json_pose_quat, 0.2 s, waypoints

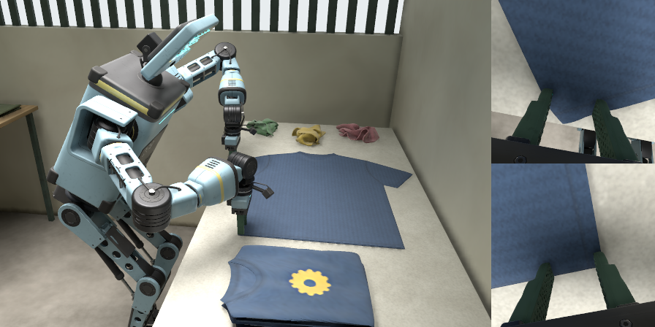R 478 -247 817, 1 0 -100, 1 -100 0, 44. L 362 245 814, 1 0 -100, 1 -100 0, 44. Base. Camera 652 -1358 1540, -13 90 -41, 99 15 0
{"right": {"position": [0.478, -0.247, 0.817], "rotation": [0.001, 1.000, 0.003, 0.003], "gripper": 0.044}, "left": {"position": [0.362, 0.245, 0.814], "rotation": [0.000, 1.000, 0.004, 0.004], "gripper": 0.044}, "base": [0.000, 0.000, 0.000]}

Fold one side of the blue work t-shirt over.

{"right": {"position": [0.479, -0.247, 0.814], "rotation": [0.000, 1.000, 0.000, 0.000]}, "left": {"position": [0.361, 0.245, 0.812], "rotation": [0.000, 1.000, 0.000, 0.000]}}
